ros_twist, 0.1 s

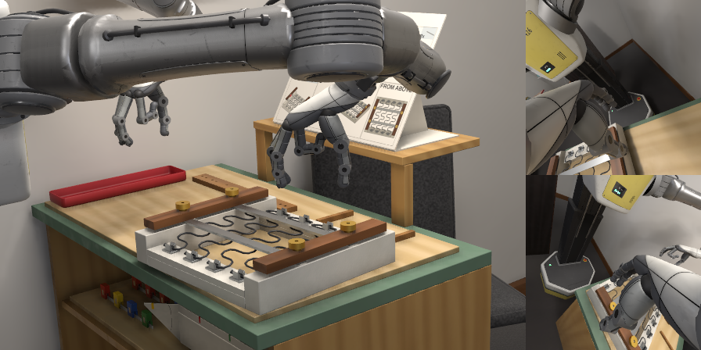R 499 -269 235, 0 0 -100, -57 82 0, 75, tips 11 5 134, 26 97 136, 7 96 135, -11 43 71. L 480 227 231, 0 0 -100, 98 18 0, 74, tips 11 -5 134, 26 -96 135, 7 -96 135, -11 -43 72. Base. Camera -288 -1266 592, 55 79 -26, 81 -58 -5

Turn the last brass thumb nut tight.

right_twist: {linear: {x: 0.000, y: -0.002, z: 0.003}, angular: {x: 0.00, y: 0.00, z: 0.00}}
right_gripper: {position: 0.075}
right_thumb: {thumb_x: 0.000, thumb_y: 0.000, thumb_z: 0.000}
right_index: {index_x: 0.000, index_y: 0.000, index_z: 0.000}
right_middle: {middle_x: 0.000, middle_y: 0.000, middle_z: 0.000}
right_ring: {ring_x: 0.000, ring_y: 0.000, ring_z: 0.000}
left_twist: {linear: {x: 0.000, y: 0.008, z: 0.002}, angular: {x: 0.00, y: 0.00, z: 0.00}}
left_gripper: {position: 0.074}
left_thumb: {thumb_x: 0.000, thumb_y: 0.000, thumb_z: 0.000}
left_index: {index_x: 0.000, index_y: 0.000, index_z: 0.000}
left_middle: {middle_x: 0.000, middle_y: 0.000, middle_z: 0.000}
left_ring: {ring_x: 0.000, ring_y: 0.000, ring_z: 0.000}
cmd_vel: {linear: {x: 0.000, y: 0.000}, angular: {z: 0.00}}
